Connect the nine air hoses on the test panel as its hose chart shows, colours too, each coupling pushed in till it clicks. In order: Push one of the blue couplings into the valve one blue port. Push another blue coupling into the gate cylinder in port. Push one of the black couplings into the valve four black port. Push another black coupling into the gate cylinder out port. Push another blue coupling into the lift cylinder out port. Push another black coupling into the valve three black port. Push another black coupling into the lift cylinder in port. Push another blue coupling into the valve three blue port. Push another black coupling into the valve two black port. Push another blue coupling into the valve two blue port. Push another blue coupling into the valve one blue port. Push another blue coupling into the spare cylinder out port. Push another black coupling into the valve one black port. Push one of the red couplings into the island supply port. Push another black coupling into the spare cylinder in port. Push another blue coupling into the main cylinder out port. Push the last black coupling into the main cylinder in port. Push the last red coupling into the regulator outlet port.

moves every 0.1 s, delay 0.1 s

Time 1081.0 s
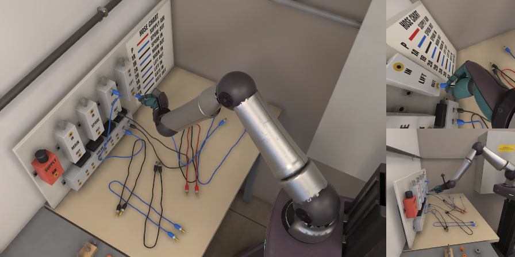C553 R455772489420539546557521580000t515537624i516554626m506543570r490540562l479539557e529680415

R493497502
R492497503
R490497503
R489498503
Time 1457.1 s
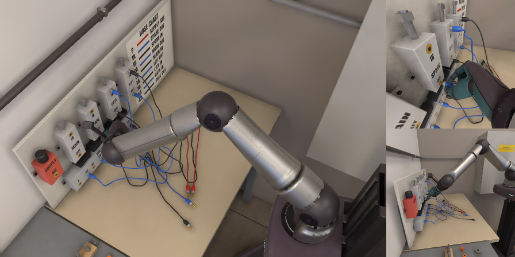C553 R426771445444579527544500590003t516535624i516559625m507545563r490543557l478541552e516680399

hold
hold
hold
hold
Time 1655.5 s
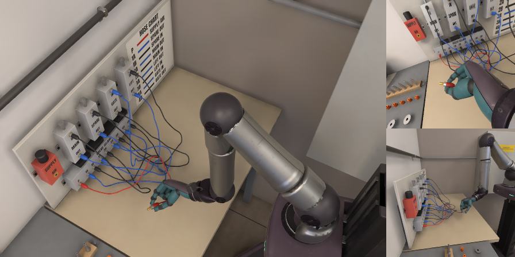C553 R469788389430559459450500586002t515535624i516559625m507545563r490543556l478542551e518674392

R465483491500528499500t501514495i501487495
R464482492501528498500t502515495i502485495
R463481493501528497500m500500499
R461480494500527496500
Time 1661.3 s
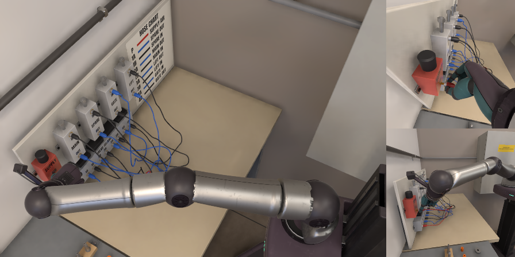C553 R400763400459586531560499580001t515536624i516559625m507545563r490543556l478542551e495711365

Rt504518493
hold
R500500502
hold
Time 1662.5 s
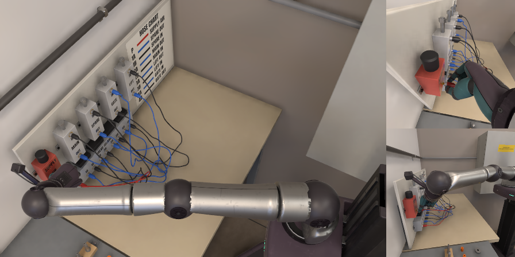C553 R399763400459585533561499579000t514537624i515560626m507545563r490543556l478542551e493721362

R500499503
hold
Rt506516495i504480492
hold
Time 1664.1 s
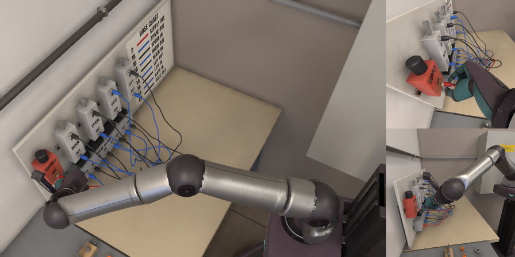C553 R401764399437567540561509579008t514531624i516564626m507544568r490541560l479540555e499695364

R511505497508500527500r500499505l501499503
R507503498506500520500r500500502
Rm499501502r500500502
Rl500500501
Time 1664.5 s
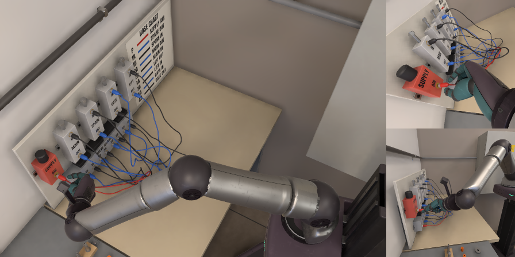C553 R404765398422543545557519580007t514531625i516563626m507542571r490540565l479538558e501690360

hold
Rm500501502l500501501
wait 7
R501500501t500506500i500494500
R501500502
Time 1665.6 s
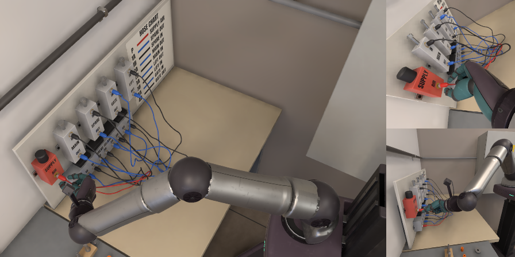C553 R404765398420539546556521580008t514531625i516563626m506543574r490540566l479539559e501690359

Rt501506500i501493500
Rt501506500i501493500
Rt500502499i500497499
Rt501508498i501491497m500500499r500500499
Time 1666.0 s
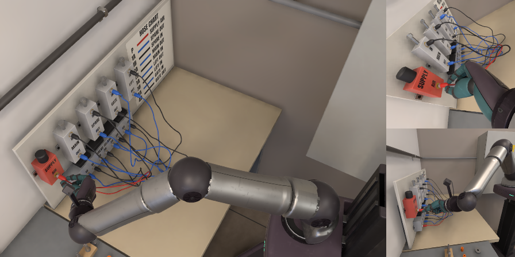C553 R404765398420539546556521580000t515536625i516557627m506543574r490540566l479539559e501690359

Rt502516495i503484494m500500497r500500497l500500497
Rt502521493i504479492
R500498501i504479492m500500497r500500497l501500497
R499498502t502520492m500500497r500500497l501501498
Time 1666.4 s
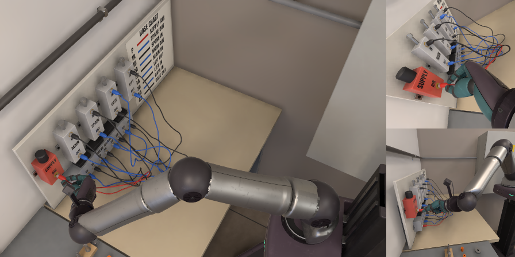C553 R404765398420539546556521580000t515538625i516555626m506543572r490540564l479539557e501690359

R497498503i504479491m500500497l501501498
R495498503m500500497r500500497l500500498
R494498504m500500497r500500497l500500498
R492497504
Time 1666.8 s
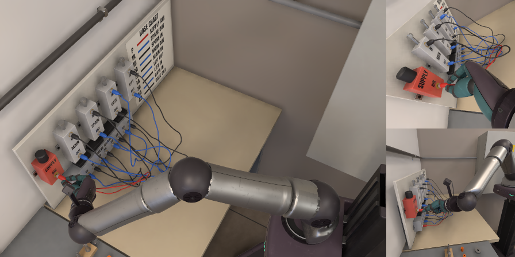C553 R404765398420539546556521580000t514539625i516555626m506544568r491540561l479540555e501691359

R491497505m500500497r500501498l500501498
R491497506
R490498507
R489498508501500501500m500501498r499501498l500501499
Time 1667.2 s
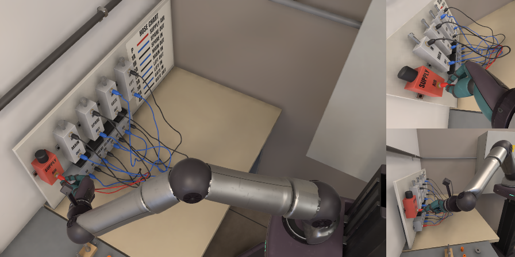C553 R403765398421540546556521580000t514539624i516556626m506544565r491541558l479541552e501692359

hold
hold
Rr500502499
hold
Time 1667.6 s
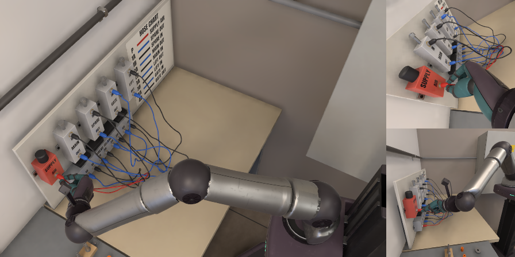C553 R402764398421539547557520580000t513539624i516556626m506545563r490542556l478542551e500693359

hold
R497499503t503515495i503482493r500500501
R502499501t502497500i501500499m500500503r500498503l501499503
R503499500t501476501i499522500m500499508r500499505l501497505
R505499499t501470500i499527499m500499509r500498505l500498504
R511495494501501498500t501472499i499528498r500499504
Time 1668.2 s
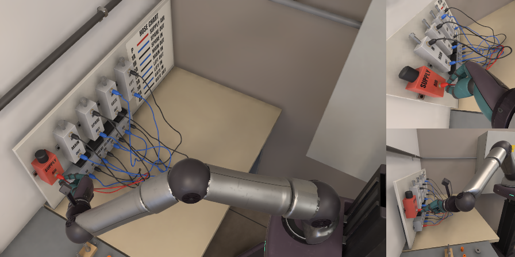C553 R402764399420539546556520580004t514534625i516561626m506544567r490541559l479540554e500692359

R520489488502501495500t501487499i500513499m500499503r500500502l500500502
R532483481503502492500i500504500m500500502r500500502
R543479476504503490500r500500502l500500502
R552479473504503489500i500499500r500500502l500500502
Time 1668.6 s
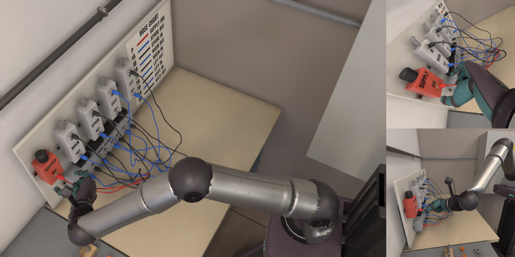C553 R407762396422541548558517580042t515508624i515587625m506543573r490541563l478539557e502688358

R557479473504503490500r500500502e524465483
R559482473504503491500t499500500
R560483474504503492500l501500501
R561485475503502493500
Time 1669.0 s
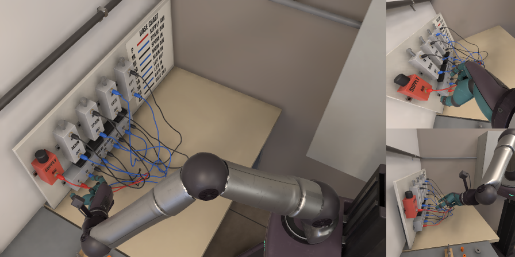C553 R423756387428547551561507579042t515508624i515586625m506544574r490541565l478539559e510677353

R562486476502502495500
R560488479501501497500
R556490481501501498500
R546493485
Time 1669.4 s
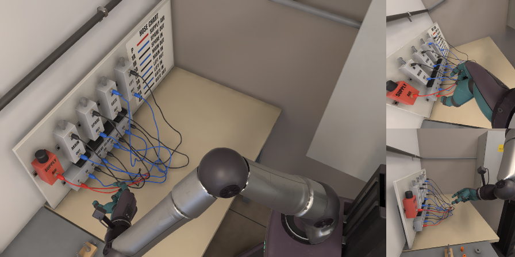C553 R441752380432550554563501578042t515508624i515586625m506544574r490541566l479539560e518667350

R536494488
R523496493
R513498497
hold
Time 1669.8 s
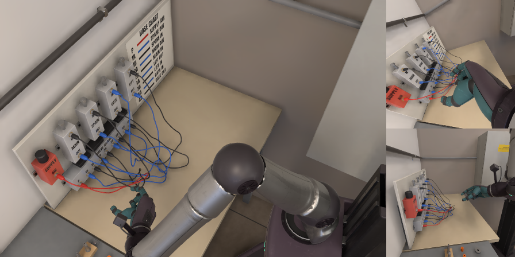C553 R454750376433550554563500578042t515508624i515586625m506544574r490541566l479539560e524662349

hold
hold
hold
hold
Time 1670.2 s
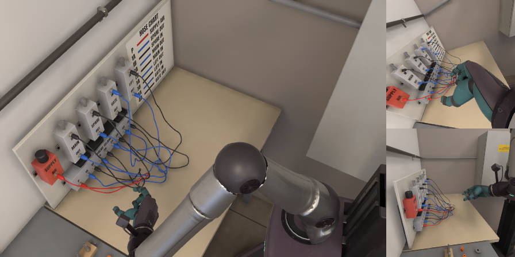C553 R455750375433550555563500578042t515508624i515586625m506544574r490541566l479539560e525661349

hold
hold
hold
hold
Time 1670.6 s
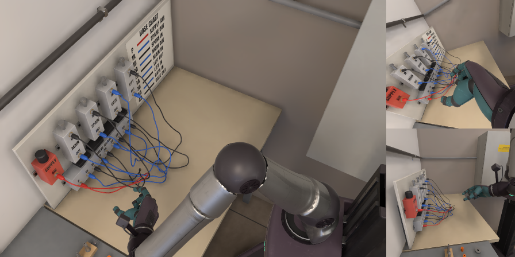C553 R455750375433550555563500578042t515508624i515586625m506544574r490541566l479539560e525661349

hold
hold
hold
hold
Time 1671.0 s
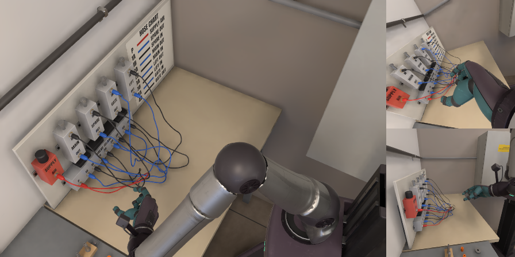C553 R455750375433550555563500578042t515508624i515586625m506544574r490541566l479539560e525661349

done
